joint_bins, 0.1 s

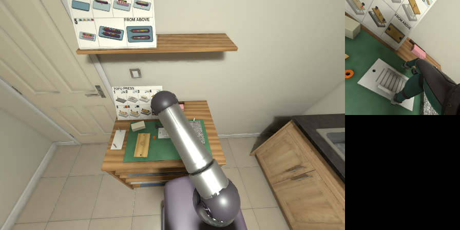R joints -30 67 -16 97 7 -17 22, 579 140 65, 0 0 -100, 100 -1 0, 95, tips 15 -8 124, 24 102 126, 6 102 126, -9 40 66, -21 39 60. Torso joints 908. Base. Camera 20 151 929, 63 -3 -77, -5 -100 0

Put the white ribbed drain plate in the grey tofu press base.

129 131 128 126 128 126 128 252 128 128 128 128 128 128 128 128 128 128 128 128 128 128 128 128 128 128 128
